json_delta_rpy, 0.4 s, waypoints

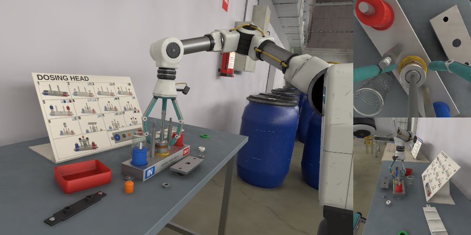R 525 -55 79, 0 0 -100, -53 85 0, 62, tips 0 -38 200, 32 19 200, -32 19 199. Base. Camera 113 584 308, 48 -85 -19, -86 -51 9

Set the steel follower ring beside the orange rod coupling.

{"arm": {"position": {"x": 0.4, "y": 0.1, "z": -2.7}, "rotation": {"roll": 0.1, "pitch": -0.1, "yaw": 0.1}, "grip": 0.34, "thumb": {"thumb_x": 0.0, "thumb_y": 3.0, "thumb_z": 0.0}, "index": {"index_x": -2.0, "index_y": -2.0, "index_z": 0.0}, "middle": {"middle_x": 2.0, "middle_y": -2.0, "middle_z": 0.0}}, "base": {"forward": 0.1, "left": -0.1, "turn_left": 0.0}}
